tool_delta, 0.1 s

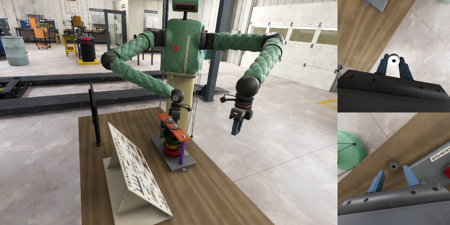R 74 587 1029, 0 100 0, 2 0 -100, 52. L 330 410 700, 0 100 0, 69 0 72, 29. Base. Camera 1395, 3 43 90, 100 -6 0

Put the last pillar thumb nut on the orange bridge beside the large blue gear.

R501500510 L500500500500500500488 B500500500
